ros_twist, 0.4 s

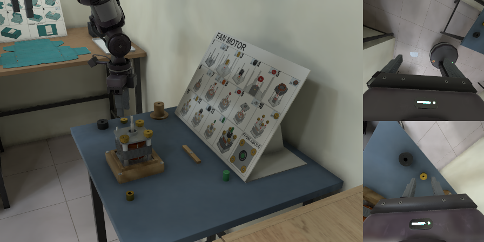R 528 60 49, 1 0 -100, 80 61 0, 40. L 401 425 309, 0 0 -100, 0 -100 0, 110. Base. Camera -24 -851 546, 58 67 -46, 76 -66 0

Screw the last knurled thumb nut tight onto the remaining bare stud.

right_twist: {linear: {x: -0.001, y: 0.001, z: -0.039}, angular: {x: 0.00, y: 0.00, z: 0.00}}
right_gripper: {position: 0.040}
left_twist: {linear: {x: 0.000, y: 0.000, z: 0.000}, angular: {x: 0.00, y: 0.00, z: 0.00}}
left_gripper: {position: 0.110}
cmd_vel: {linear: {x: 0.000, y: 0.000}, angular: {z: 0.000}}
